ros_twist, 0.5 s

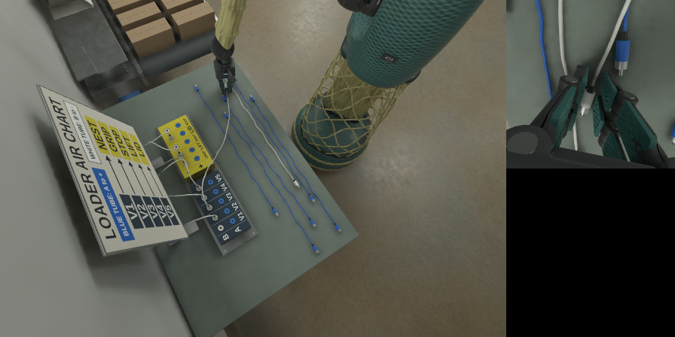R 489 -574 841, 0 -1 -100, 62 -78 0, 18. Base. Camera 1116 -165 1809, -32 -12 -94, -45 89 4

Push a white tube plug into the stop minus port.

twist: {linear: {x: 0.000, y: 0.001, z: -0.001}, angular: {x: 0.00, y: 0.00, z: 0.00}}
gripper: {position: 0.002}
cmd_vel: {linear: {x: 0.000, y: 0.000}, angular: {z: 0.000}}
